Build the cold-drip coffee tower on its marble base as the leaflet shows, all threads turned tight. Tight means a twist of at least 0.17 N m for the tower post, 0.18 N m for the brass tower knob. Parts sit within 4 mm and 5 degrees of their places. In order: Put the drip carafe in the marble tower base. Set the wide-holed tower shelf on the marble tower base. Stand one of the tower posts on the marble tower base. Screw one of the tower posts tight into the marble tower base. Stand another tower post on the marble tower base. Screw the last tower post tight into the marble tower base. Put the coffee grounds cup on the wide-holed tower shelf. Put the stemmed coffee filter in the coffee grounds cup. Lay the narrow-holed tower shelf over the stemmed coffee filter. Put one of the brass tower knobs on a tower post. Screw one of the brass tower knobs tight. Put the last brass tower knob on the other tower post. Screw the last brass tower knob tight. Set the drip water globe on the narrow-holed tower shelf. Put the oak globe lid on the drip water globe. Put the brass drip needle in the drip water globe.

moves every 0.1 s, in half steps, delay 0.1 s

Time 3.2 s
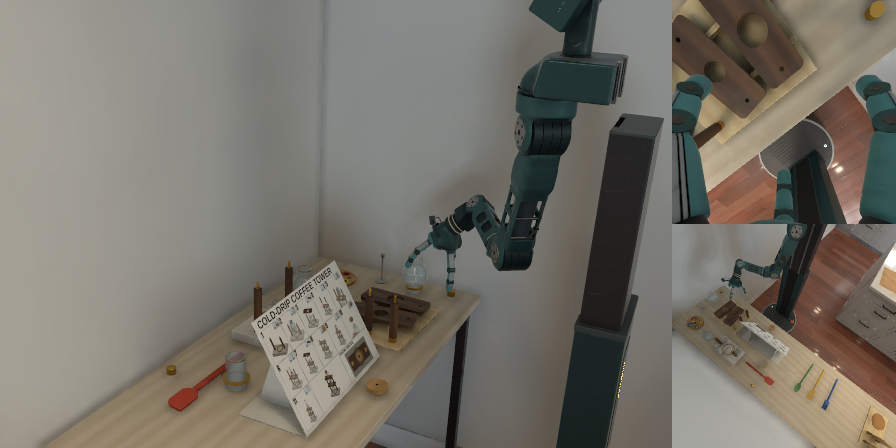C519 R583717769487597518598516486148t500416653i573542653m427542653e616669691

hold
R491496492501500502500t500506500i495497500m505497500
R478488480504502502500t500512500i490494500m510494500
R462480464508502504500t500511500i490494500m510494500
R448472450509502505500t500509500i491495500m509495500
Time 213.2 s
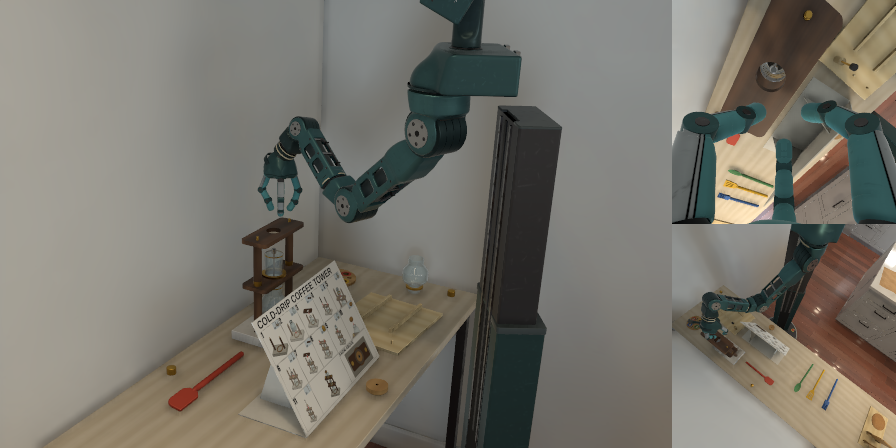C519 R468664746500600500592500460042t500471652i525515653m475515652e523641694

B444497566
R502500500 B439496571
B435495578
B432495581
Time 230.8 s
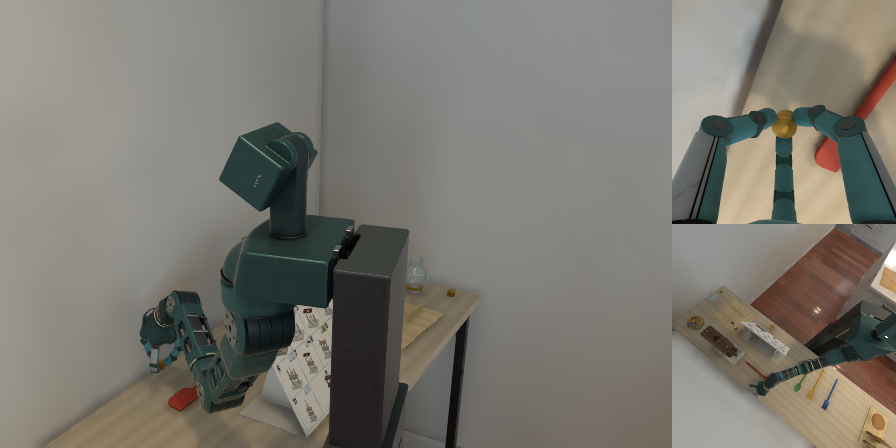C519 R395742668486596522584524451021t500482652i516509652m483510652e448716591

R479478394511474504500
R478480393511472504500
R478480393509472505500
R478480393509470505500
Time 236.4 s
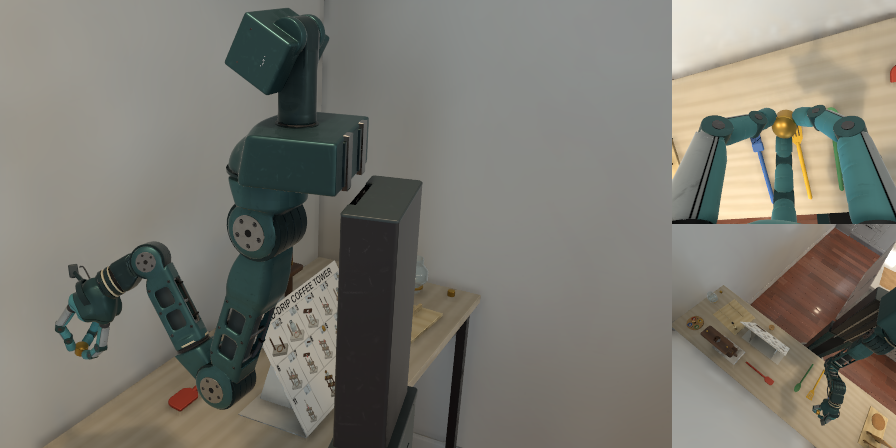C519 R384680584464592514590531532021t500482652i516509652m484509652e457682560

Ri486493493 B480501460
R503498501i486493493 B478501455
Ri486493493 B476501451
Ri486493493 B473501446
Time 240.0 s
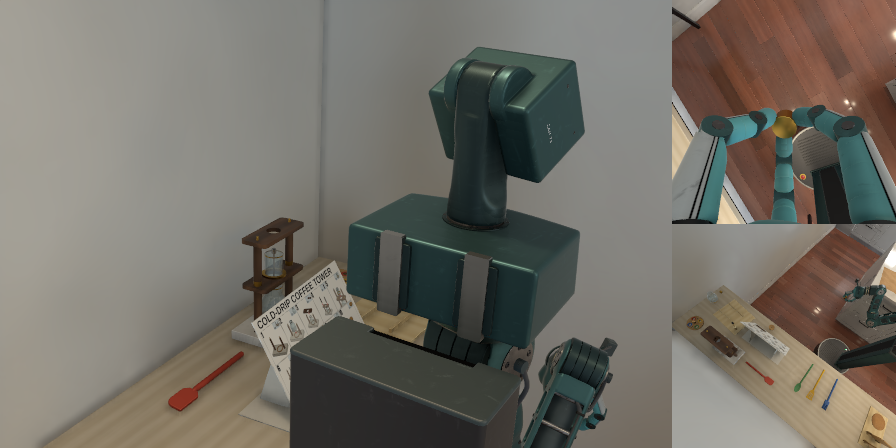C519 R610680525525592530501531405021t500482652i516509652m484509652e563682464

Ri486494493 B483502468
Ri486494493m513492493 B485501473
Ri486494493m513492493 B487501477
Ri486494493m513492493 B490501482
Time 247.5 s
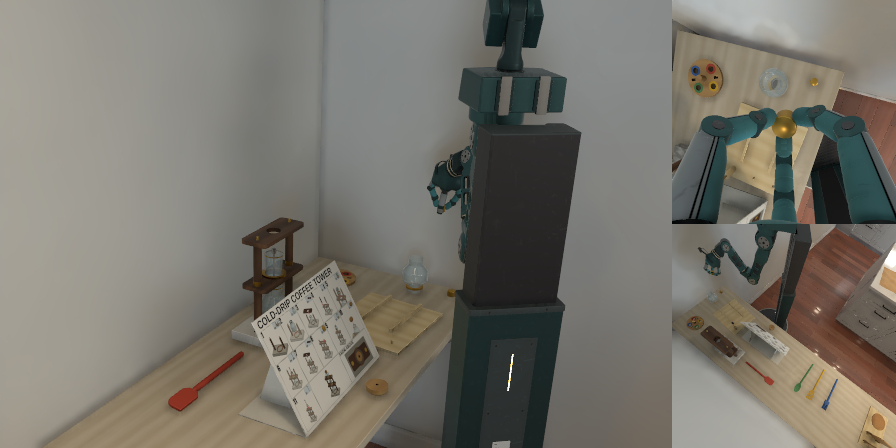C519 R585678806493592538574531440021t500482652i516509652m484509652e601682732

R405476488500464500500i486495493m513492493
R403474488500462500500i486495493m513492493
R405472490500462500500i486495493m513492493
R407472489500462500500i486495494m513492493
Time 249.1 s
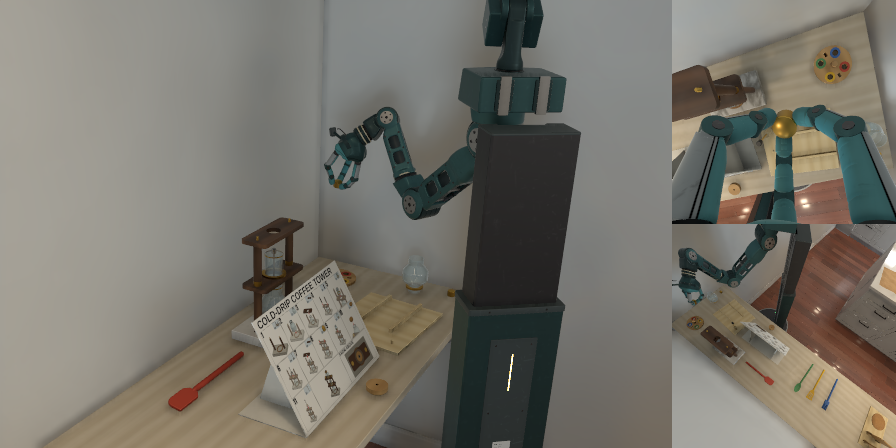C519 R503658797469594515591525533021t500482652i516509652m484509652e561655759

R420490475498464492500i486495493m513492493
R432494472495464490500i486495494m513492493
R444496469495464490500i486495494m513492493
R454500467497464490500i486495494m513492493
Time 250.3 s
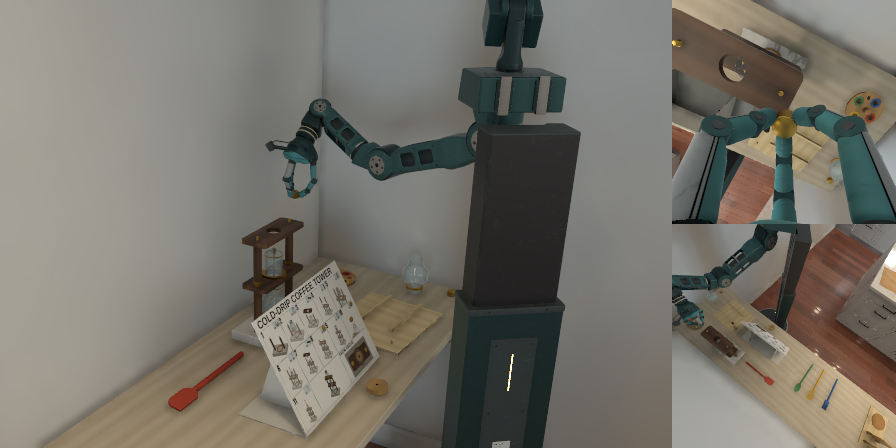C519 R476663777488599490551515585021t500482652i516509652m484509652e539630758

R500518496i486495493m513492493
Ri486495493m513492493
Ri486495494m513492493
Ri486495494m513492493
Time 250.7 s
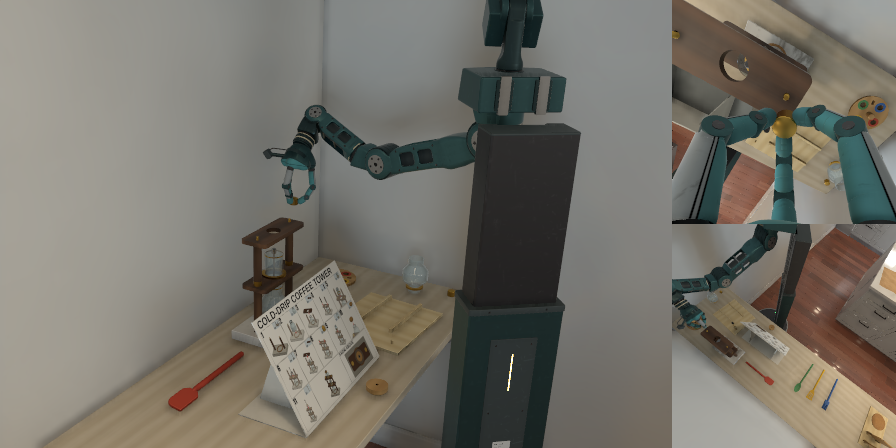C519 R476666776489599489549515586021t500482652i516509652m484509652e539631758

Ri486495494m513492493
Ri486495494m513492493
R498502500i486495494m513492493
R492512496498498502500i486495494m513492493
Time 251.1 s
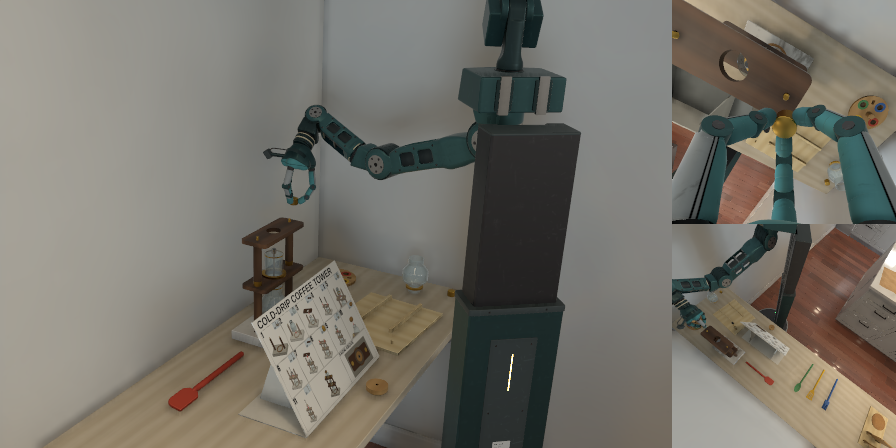C519 R476666776489599489549515586021t500482652i516509652m484509652e539631758

R484522495496498504500i486495494m513492493
R484530495496500504500i486495494m513492493
R490532497i486495494m513492493
R496530498i486495494m513492493
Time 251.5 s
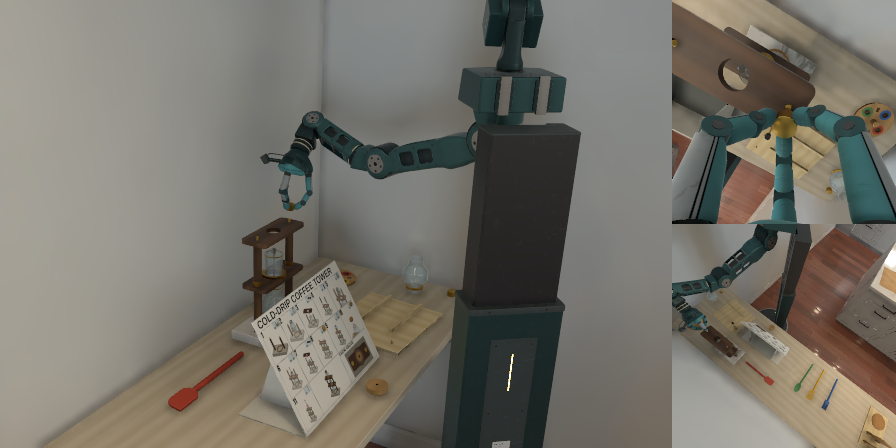C519 R473672775487598487549518585021t500482652i516509652m484509652e539631757

R500522498i486495494m513492493
R500512500i486495494m513492493
Ri486495494m513492493
Ri486495494m513492493
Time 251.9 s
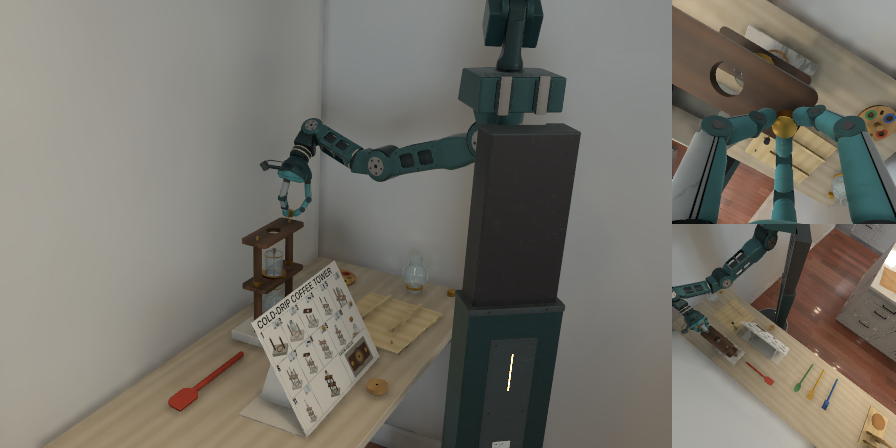C519 R472675775487598487549518585021t500482652i516509652m484509652e539632757

Ri486495494m513492493
Ri486495494m513492493
Ri486495494m513492493
Ri486495494m513492493
R500504500i486495494m513492493
R500510498i486495494m513492493
R502516498i486495494m513492493
R502514500i486495494m513492493
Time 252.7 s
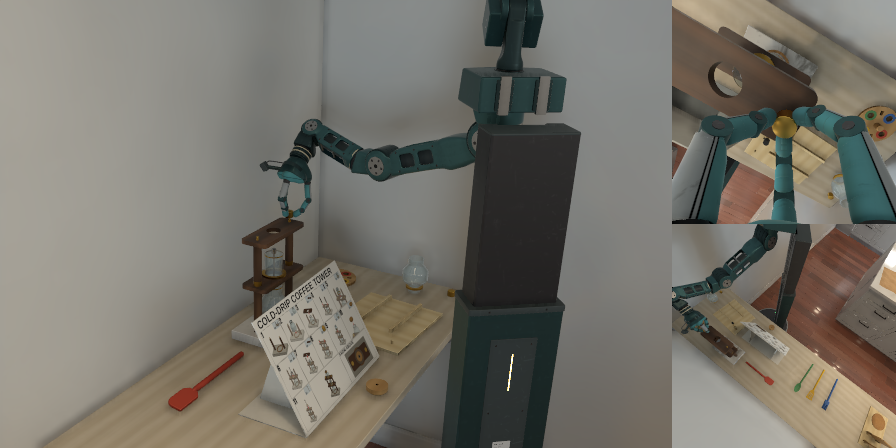C519 R472676775487598487549518586021t500482652i516509652m484509652e539633757

R500508500i486495494
Ri486495494
R500500500i486495493
Ri485495493
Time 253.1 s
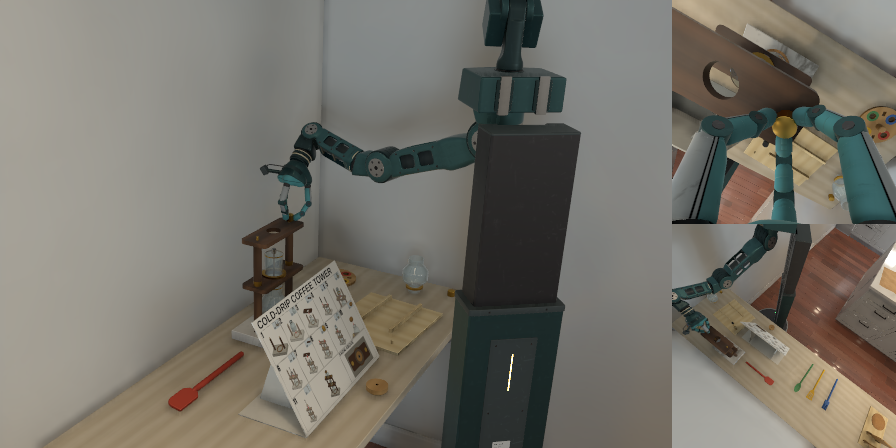C519 R473678775487598487549518585021t500482652i516510652m484509652e540633757

R500500500500502502500t499514493i482493491m517490491
R500500500500514500500t499523487i471486481m527484481
R500500500500526500500t499529482i464482473m534480473
R500498500500534500500t499529481i464482472m534480472
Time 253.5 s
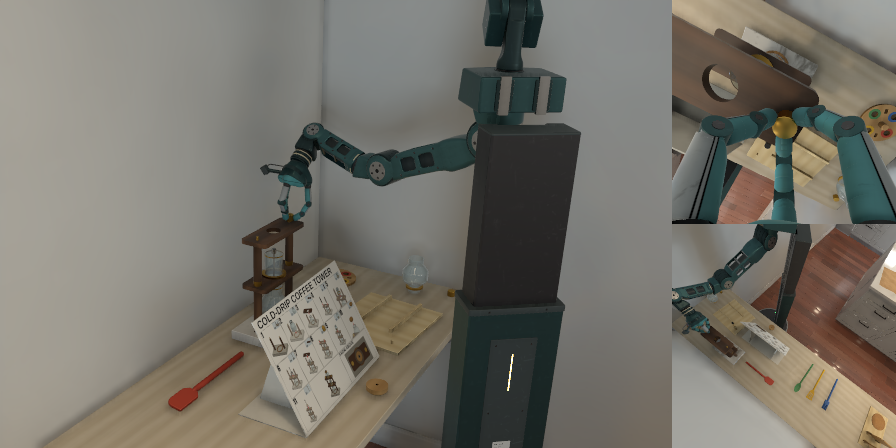C519 R472678775486598488556518581019t500484652i516509652m484509651e541637755

R500498500500538502500t499528482i464482472
R500498500500540502500i464482472
R502498500500536500500t500521488i471486481m527484482
R500496500500522500500t500507496i489495495m510494495
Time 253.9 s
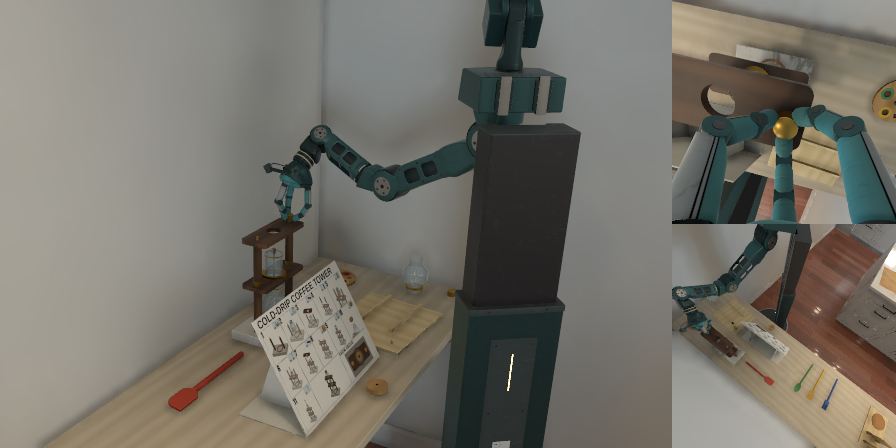C519 R472678775483598492576519563019t500484651i516509652m484509651e545646752

R500498500500510500500t500499500i500500501m499500500
Rt500499500i501500500
Rt500499500i501501500m499500500
Rt500498500i501501499m499500500
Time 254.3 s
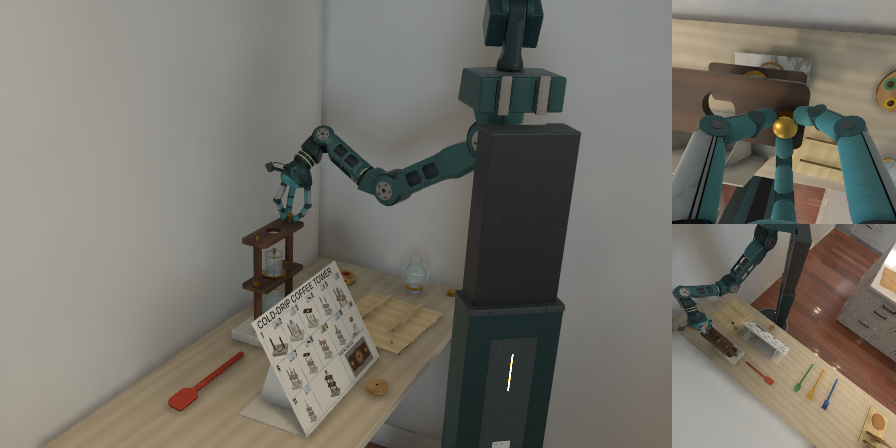C519 R472678775482598493578519559024t500481652i518511653m482511652e545647751

Rt500494500i505503499m496502500
Rt500493500i506504499m494504500
Ri505503500
Rt500497500i502501500m498501500
hold
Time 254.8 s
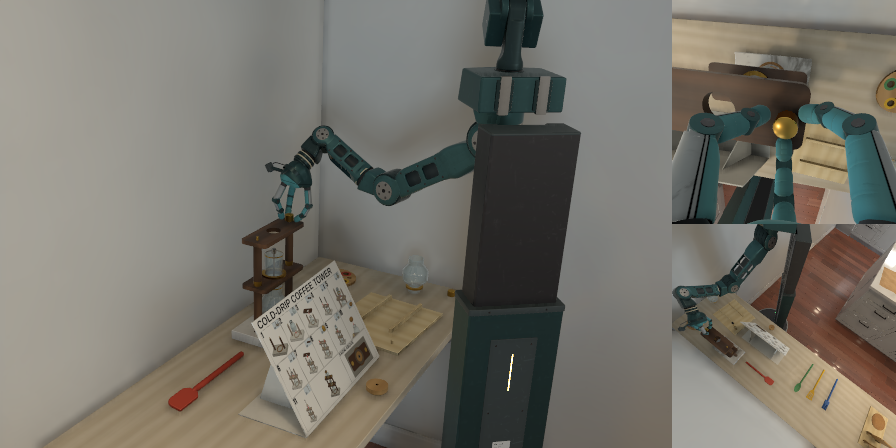C519 R472678775482598493578519559037t500474652i524514652m476514652e545647751

R500502500503500490500
R498504500509500481500
R494506498511498475500
R494506498509498477500t500499500
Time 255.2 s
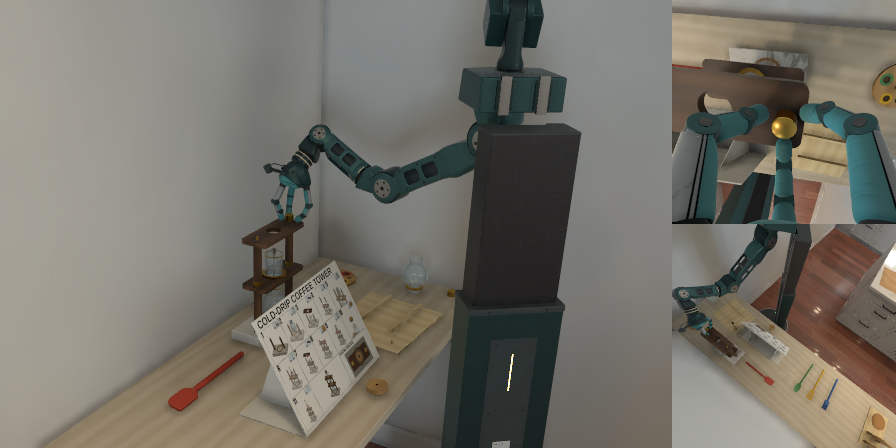C519 R472679775490599496579510560037t500473652i524514652m477513652e541643750

R496502500507500486500t500503499i495497498m505497498
R500500500504492496500t500501500i499499500m501499500
R502500500500458500500t500503500i496498499m504498499
R502500502500430500500t500511496i486492494m514492494
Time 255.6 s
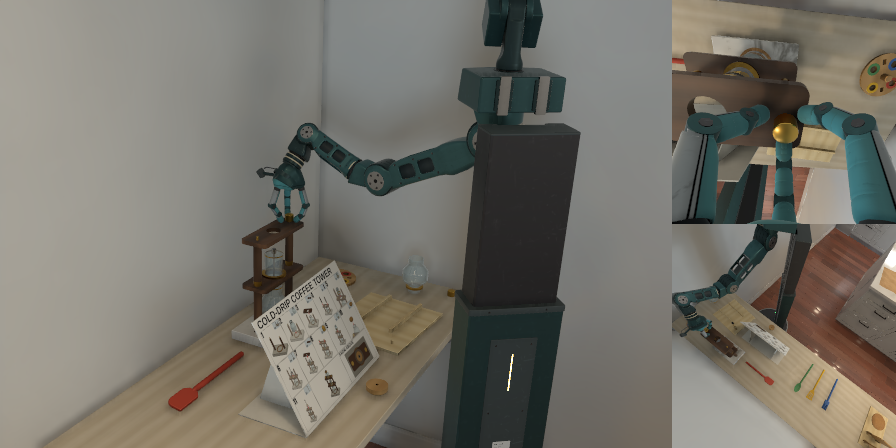C519 R472680775499600500576500565033t500475652i521512651m479512651e538638751

R500498502500444500500t500503501i498499501m502499501
R498500500500484500500t500501501i503502502m496502502
R498500498500538500500t500502499i495497498m505497498
R500502498500578500500t500514493i481489489m520489489
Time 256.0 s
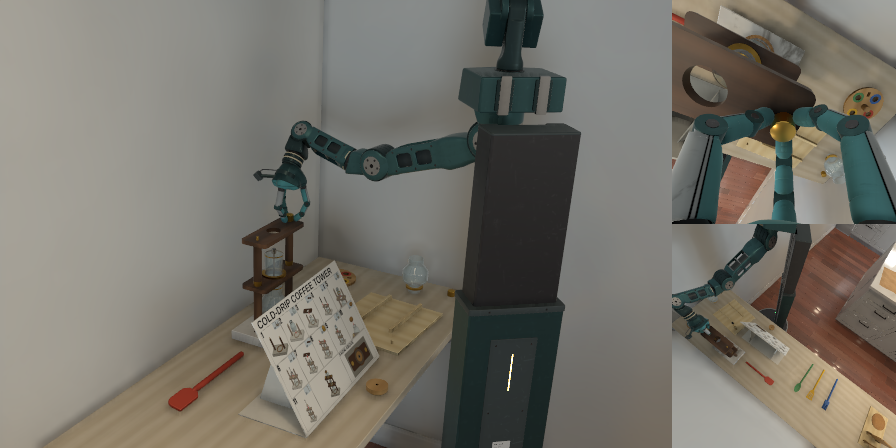C519 R472680776500600500556500583027t500479652i519511652m481511652e536633752

R502500498500602500500t500525486i469482478m533481477
R500498498500610502500t500525485i469482476m534481474
R498498498500614502500i470483477m532481475
R498496496500610502500t500521488i474485482m528484481
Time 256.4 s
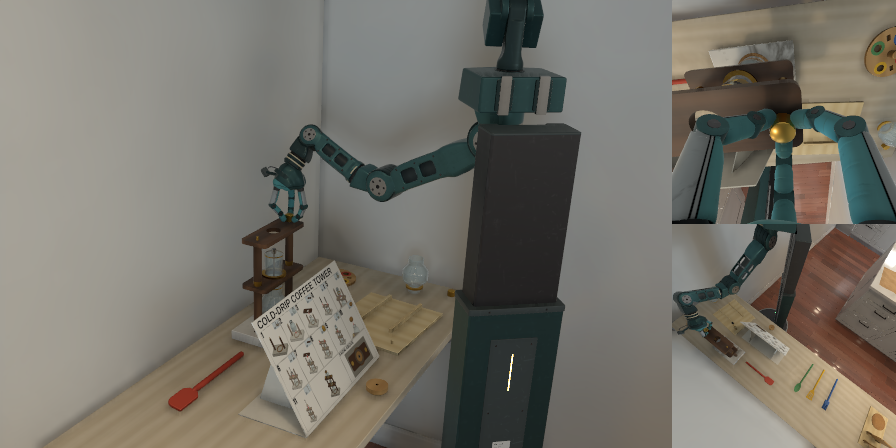C519 R473680776500600500597500526018t500482650i514508649m484509650e541648745

R496496496502578502500t500509496i488493494m513493494
R496496498502530500500t500499500i500500501m499500500
R496498498500470500500i501500500
R496498498500422500500t500498500i501500499m499501499
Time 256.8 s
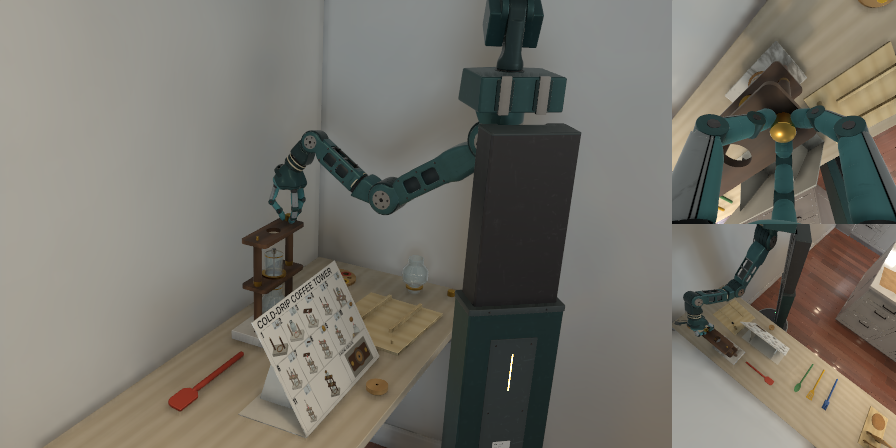C519 R473680775500600500599500484022t500481650i516509651m483510651e541650743

R498500500500394500500t500498500i500500499m499501500
R498500500500388500500t500501500i497498499m501499500
R500500502498390500500t500502500i497498499
R500498500498392502500t500497502i503502501m498501501
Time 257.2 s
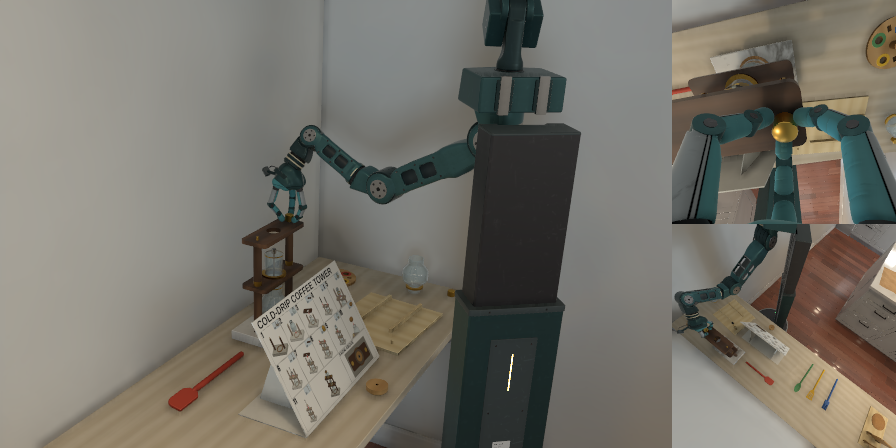C519 R472680775500600500584500554024t500480650i517510651m482511651e538639750

R500498498498422502500t500499502i501501501m500500501
Rt500509496i487492493m514492493
R500500500500522500500t500522489i472484483m528484482
R500500502502570500500t500526484i468481475m534481474
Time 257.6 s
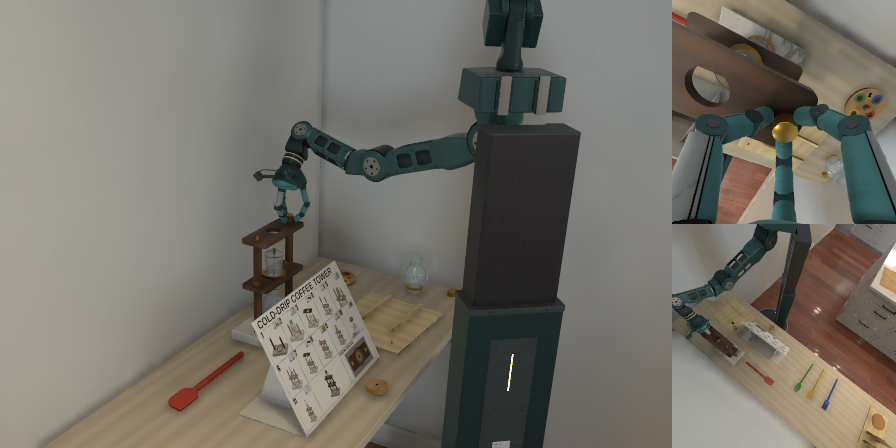C519 R472680775500600499554501584020t500482651i516509650m483510651e536633752

R500498502502598500500t500518490i475486483m527485482
R502498500500608500500t500514493i480488488m523487486
R502498498500612500500t500515492i478487486m525485483
R502498498500612500500t500517490i475486483m528484481
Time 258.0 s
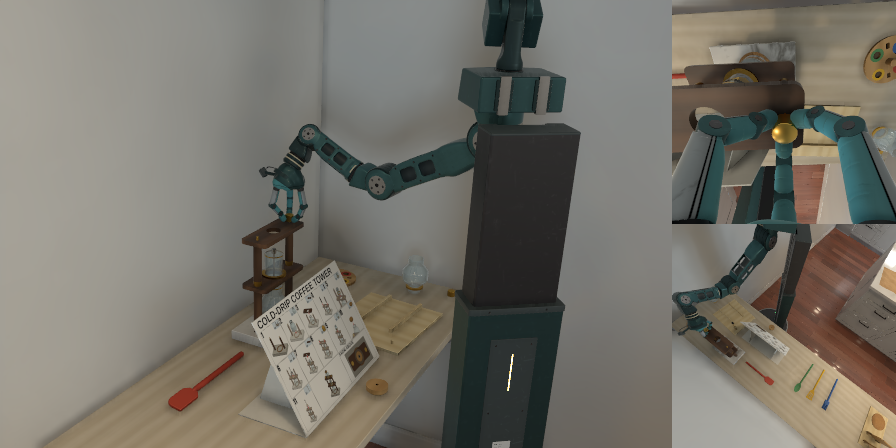C519 R472680775500600500595500531019t500483650i514508650m483510651e541647746

R500498498500588502500t500518490
R500498498502546502500t500517490i475486483m527484481
R500498496502514500500t500516491i476487484m527485482
hold
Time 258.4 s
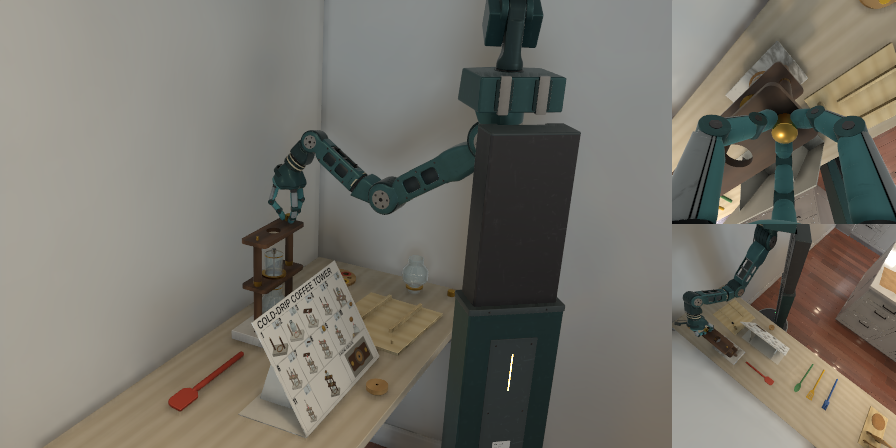C519 R472680776499600501598501481018t500484650i514508650m483510651e541651742

Rt500514493i478488486m524486485
Rt500507497i489494494m513493494
R500498498500498500500t500500499i499500500m501500500
R500498498500474500500t500499500i501500500m499500500
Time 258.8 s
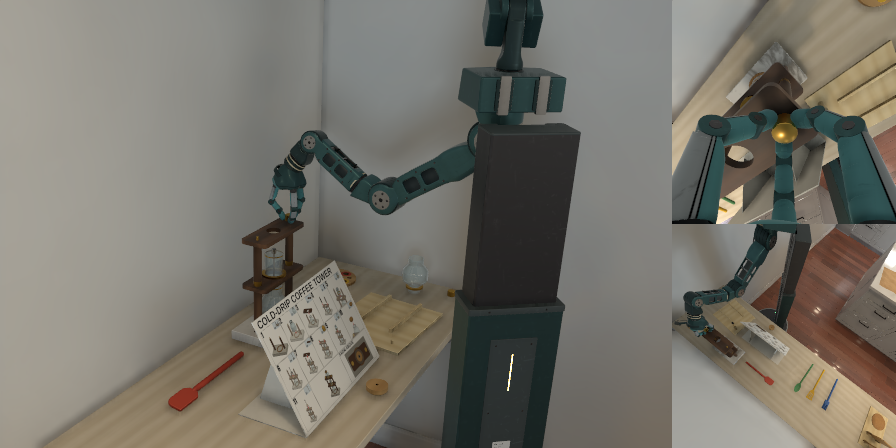C519 R472680776500600501598501481020t500483650i515509651m483510651e541650742

R500498498500432500500t500499500i501500500m499501500
R500500500500400500500t500499499i501500499m499501499
R500500502498390500500t500498500i501500499m498501500
R500500502498388500500t500501500i498499499m501500500
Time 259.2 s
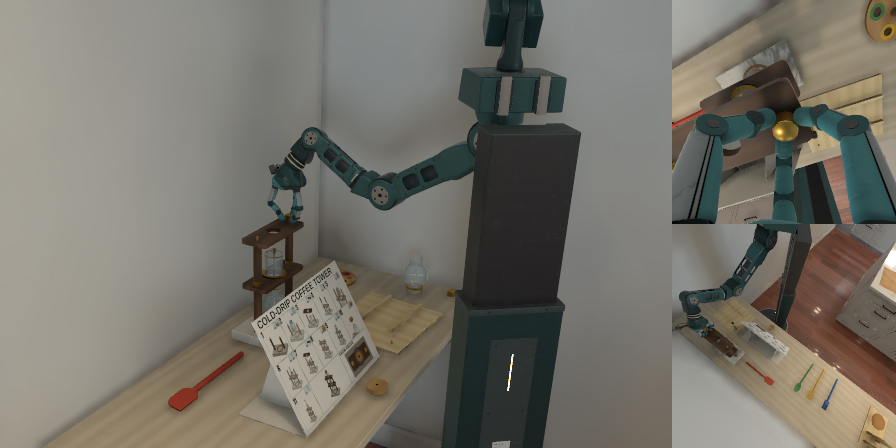C519 R472680775500600501595500531025t500481650i518510651m481511651e540644748

R500500500500390500500i497498499
R500500500500412500500t500495502i499499502m502499501
R500498500498454500500t500502499i495497498m508496497
R500498500498506500500t500513494i483490490m520489488
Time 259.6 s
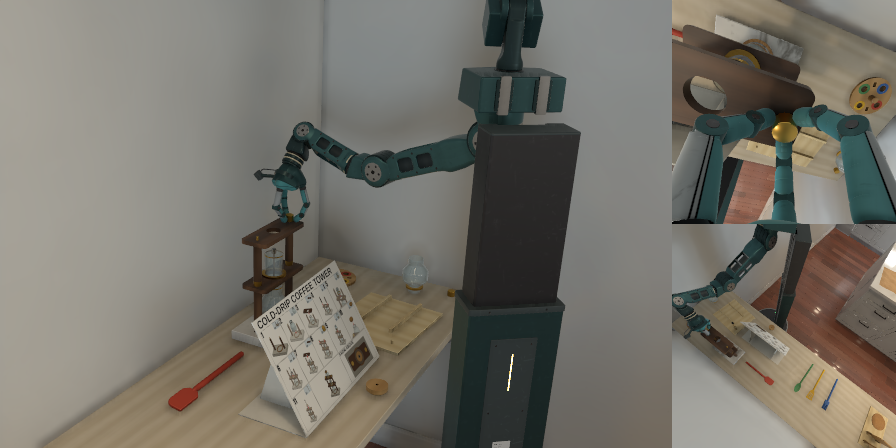C519 R472680775500600500554500584025t500479651i517510652m481511652e535630753

R500500500500556500500t500524487i472484479m530483478
R498500500502590500500t500524486i470482476m532481474
R498498498502606502500i471483477m531482475
R498498498502610502500m531482476
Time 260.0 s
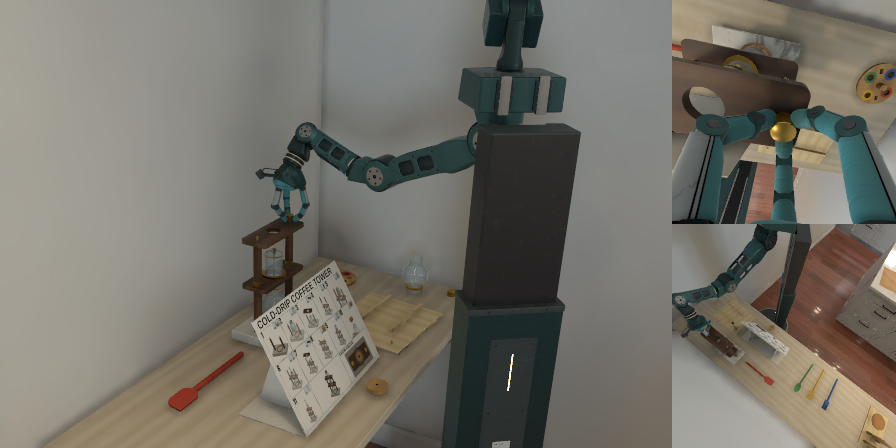C519 R472680776500600500584500554018t500483650i514508650m484509650e540643748

R498498498500614502500
R498496498500600500500t500516492i480488487m521488486
R496496498502560500500t500504499i495497498m505497498
R496498498502506500500t500499500i501500500m499500500
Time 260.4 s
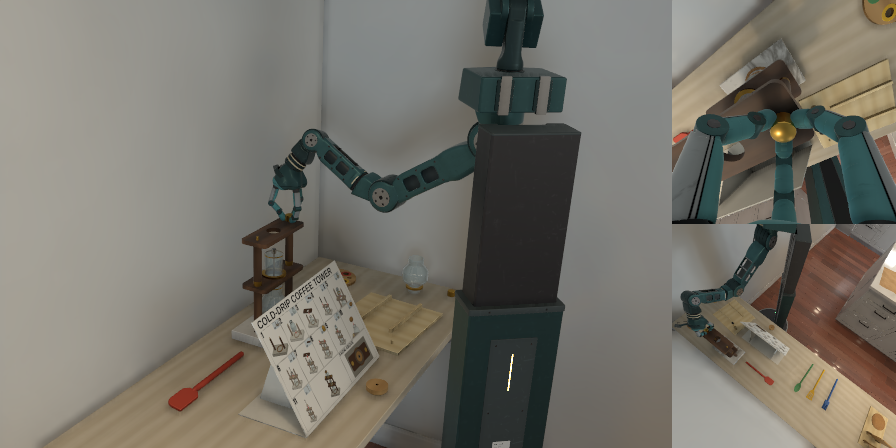C519 R473680775500600499599500485019t500482650i515508650m484509651e541650742

R498498498502448500500t500499500
R498500500500408500500t500498499i500500499m499501499
R498500502500390500500i500500499
R498500502500388500500t500502500i497498499m501499500
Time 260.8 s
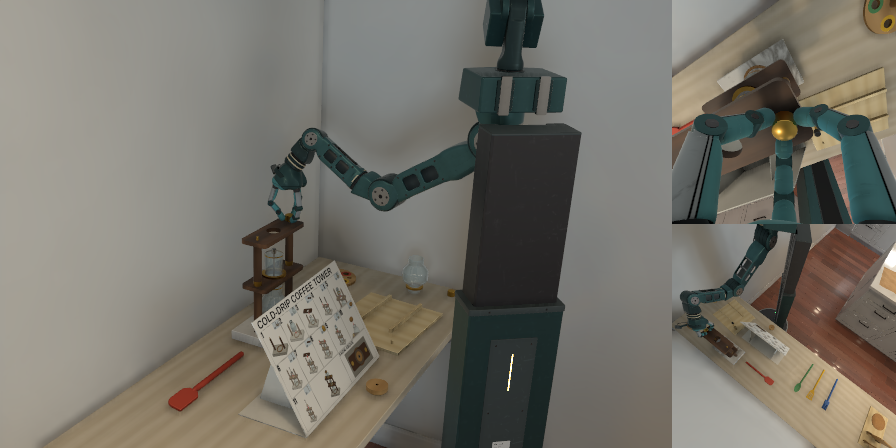C519 R472680775500600500597500525024t500480650i517510651m482510651e540645747

R500498500500390500500t500495503i503502502m497502502
R500498500498402500500t500501500i495497498m506496498
R500498500498440502500t500511495i483490491m518489490
R500500500500488502500t500524487i470483479m530482479
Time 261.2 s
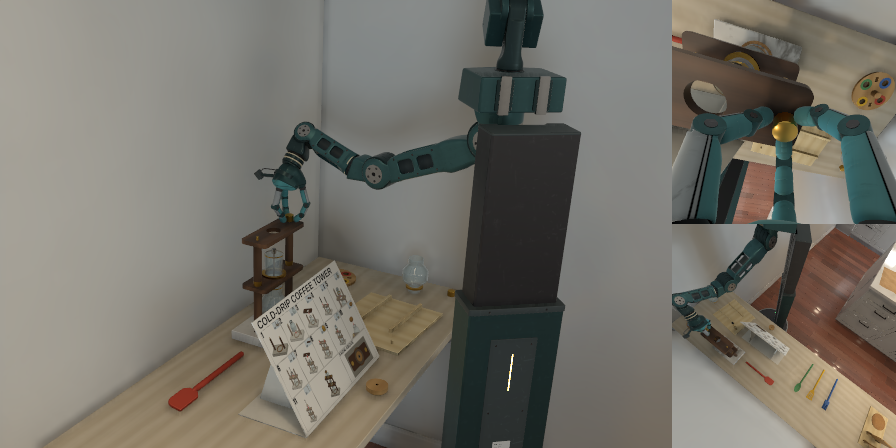C519 R472679775500600500556500583023t500480651i516509651m483510651e535631753

R500500500500542500500t500523486i469482476m532481475
R500498500500582498500t500522487
R500498500500604500500
R502498498500610502500t500521488
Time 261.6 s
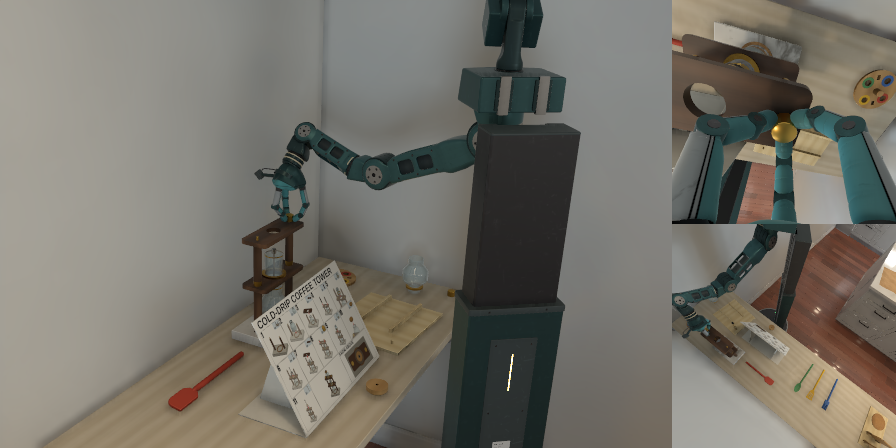C519 R472680775500600500581500559018t500484649i514508650m484509650e539642749

R502498498500612502500
R500498498500608500500t500517491i475486483m527485482
R500498498500572500500t500507497i490494495m511494495
R500498496502524500500t500499500i500500501m500500501
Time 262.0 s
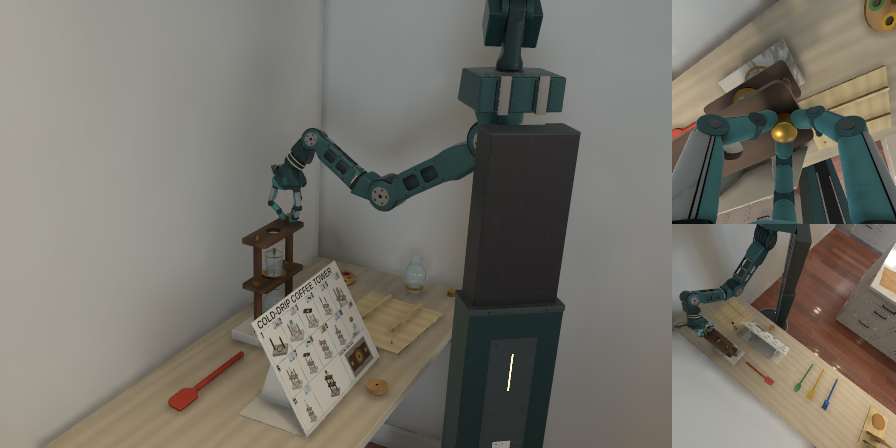C519 R472680776500600500599500487018t500484649i514508650m484509650e541650742

R500500496502464500500i501500500m499500500
R500500498500418498500t500499499i501500499m499501499
R500502500500392500500t500499499m499501499
R500500502500386500500t500502499i497498498m501499499
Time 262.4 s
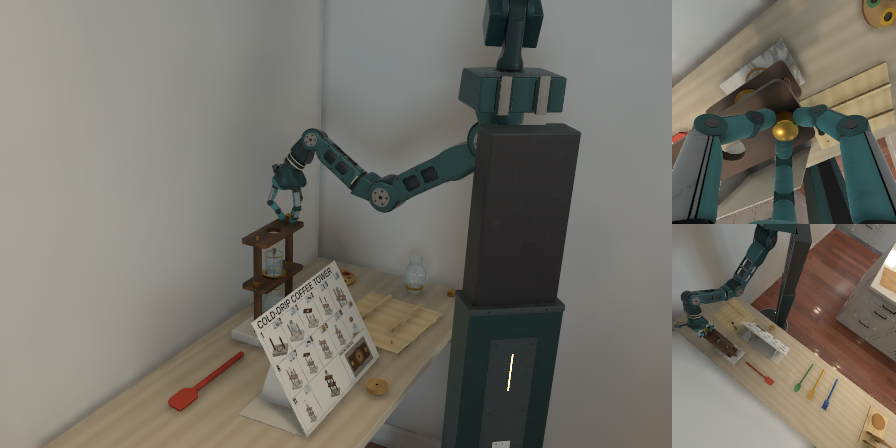C519 R472680775500600500598500519023t500481649i517510651m482510651e541646746

R500500502498388500500t500495503i503502502m497502502
R500498500498394500500t500499501i496498499m504497499
R500498498498428502500t500510496i483490491m517490491
R500498500500472502500t500523488i470483479m530482479
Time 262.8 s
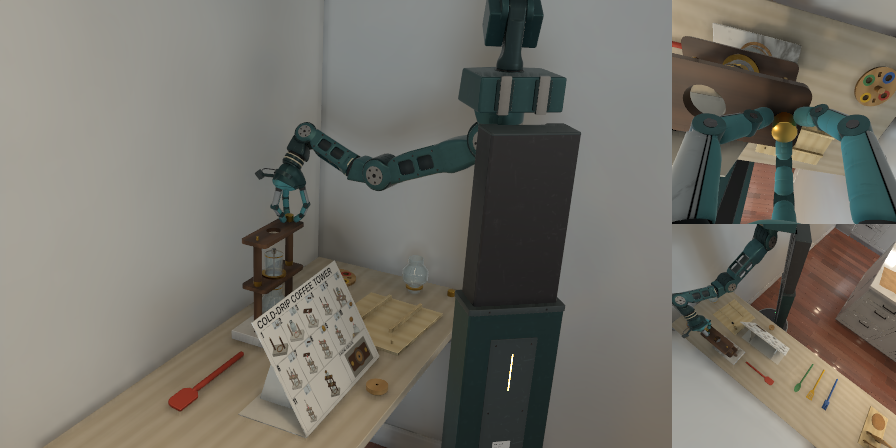C519 R472680775500600500558500581024t500479651i517510651m482510651e536632753

R498498500500528500500t500524486i469482475m532481475
R498498500500572500500t500522487i469482476
R498498500502600500500m531482476
R500498500502610500500
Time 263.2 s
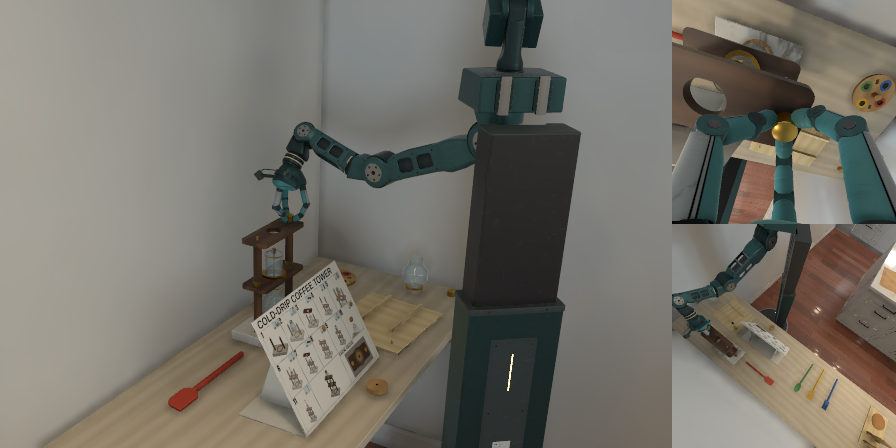C519 R472680775500600500577500563018t500483649i515509650m484509650e539641749

R500498500500612500500
R500498500500612502500
R500496500500584502500
R498496500500542502500
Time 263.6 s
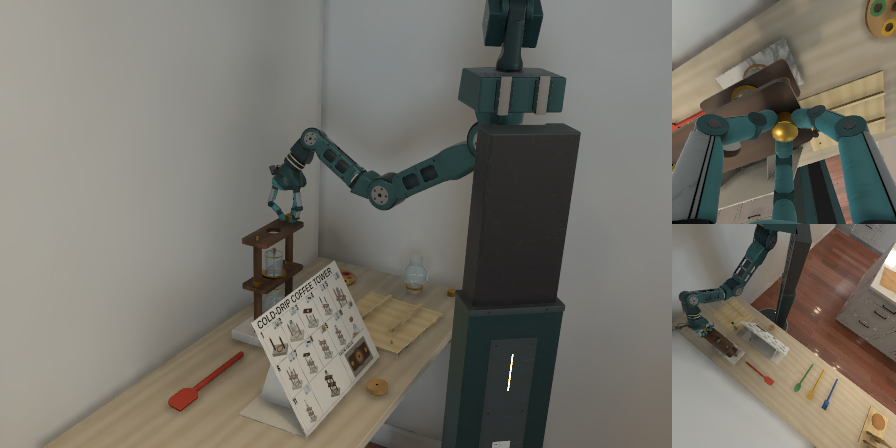C519 R472680775500600500600500491018t500484649i515509650m484509650e541650742

hold
hold
Rt500520489i470483477m530484478
Rt500510495i484491491m516492491
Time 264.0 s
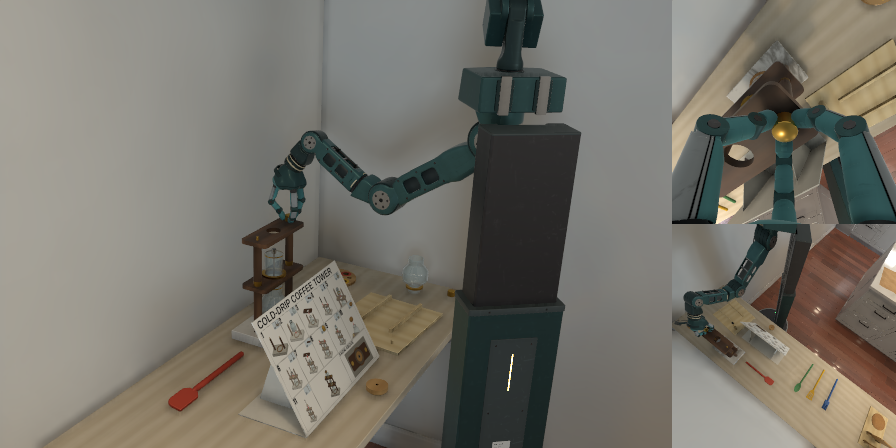C519 R472680775499600500598501480018t500484649i515509650m484509650e541651742

R500496500500490500500t500499500i499500500m501500500
R500498500500452500500i501500500m499500500
R500498500500412498500t500499500i501501500m499500500
R500500500500392500500t500499499m499500499
